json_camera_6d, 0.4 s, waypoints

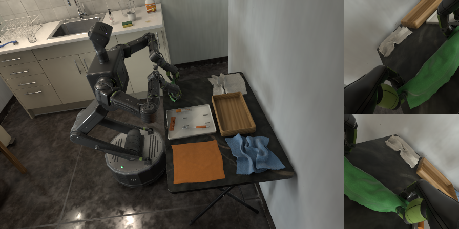R 19 -109 1607, 14 74 66, 98 -18 -1, 3, tips 16 41 123, 23 58 125, 6 58 124, -10 43 56, -22 42 51. L 11 -247 1761, 15 73 67, -98 2 20, 3, tips 16 -40 123, 23 -58 125, 6 -57 124, -11 -43 56, -22 -42 51. Base. Camera 1029, -15 -73 -66
{"right": {"position": [0.019, -0.109, 1.607], "rotation": [-0.113, -0.649, 0.752, 0.983, -0.183, -0.011], "gripper": 0.003, "thumb": [0.016, 0.041, 0.123], "index": [0.023, 0.058, 0.125], "middle": [0.006, 0.058, 0.124], "ring": [-0.010, 0.043, 0.056], "little": [-0.022, 0.042, 0.051]}, "left": {"position": [0.011, -0.247, 1.761], "rotation": [-0.135, 0.683, -0.718, -0.980, 0.015, 0.199], "gripper": 0.003, "thumb": [0.016, -0.040, 0.123], "index": [0.023, -0.058, 0.125], "middle": [0.006, -0.057, 0.124], "ring": [-0.011, -0.043, 0.056], "little": [-0.022, -0.042, 0.051]}, "base": [0.000, 0.000, 0.000]}

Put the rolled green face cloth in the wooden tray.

{"right": {"position": [0.019, -0.121, 1.596], "rotation": [-0.118, -0.648, 0.752, 0.982, -0.190, -0.010], "gripper": 0.000, "thumb": [0.017, 0.050, 0.119], "index": [0.022, 0.051, 0.123], "middle": [0.006, 0.054, 0.122], "ring": [-0.010, 0.043, 0.056], "little": [-0.021, 0.041, 0.051]}, "left": {"position": [0.015, -0.260, 1.750], "rotation": [-0.135, 0.683, -0.718, -0.980, 0.015, 0.198], "gripper": 0.000, "thumb": [0.017, -0.050, 0.120], "index": [0.023, -0.050, 0.122], "middle": [0.006, -0.052, 0.122], "ring": [-0.011, -0.043, 0.056], "little": [-0.022, -0.041, 0.052]}, "base": [0.000, 0.000, 0.000]}
